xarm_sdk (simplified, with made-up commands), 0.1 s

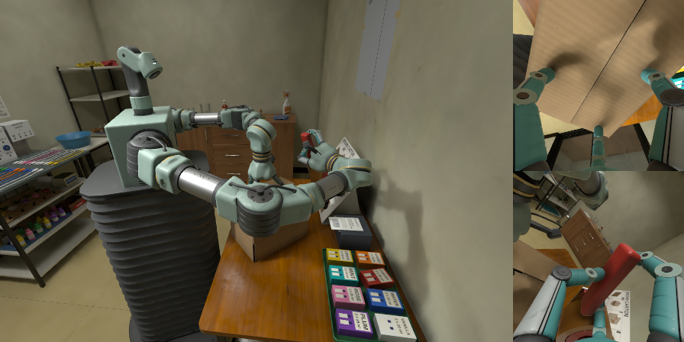R 539 -194 373, -11 99 -5, 93 12 35, 65, tips 0 2 135, 41 33 146, -56 36 146. L 383 -191 207, -1 1 -100, 98 -21 -1, 136, tips 0 75 146, 66 -39 146, -66 -38 147. Base. Camera 182 -881 662, 23 87 -44, 96 -27 -3
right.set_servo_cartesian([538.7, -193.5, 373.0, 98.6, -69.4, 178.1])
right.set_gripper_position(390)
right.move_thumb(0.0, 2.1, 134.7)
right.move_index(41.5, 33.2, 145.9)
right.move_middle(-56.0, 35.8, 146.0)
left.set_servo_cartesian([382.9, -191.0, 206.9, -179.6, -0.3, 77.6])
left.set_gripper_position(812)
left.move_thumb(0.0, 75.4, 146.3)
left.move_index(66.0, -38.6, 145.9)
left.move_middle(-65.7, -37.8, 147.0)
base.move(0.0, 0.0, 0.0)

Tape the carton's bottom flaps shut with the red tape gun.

right.set_servo_cartesian([552.1, -134.9, 418.4, 84.7, -75.8, 194.9])
right.set_gripper_position(391)
right.move_thumb(0.0, 19.6, 116.6)
right.move_index(37.5, 15.2, 146.9)
right.move_middle(-53.0, 26.8, 147.0)
left.set_servo_cartesian([382.7, -190.6, 199.2, -179.5, 0.0, 77.6])
left.set_gripper_position(720)
left.move_thumb(0.0, 73.6, 147.6)
left.move_index(57.0, -32.5, 148.9)
left.move_middle(-66.1, -38.1, 146.8)
base.move(-0.1, -0.1, 0.0)
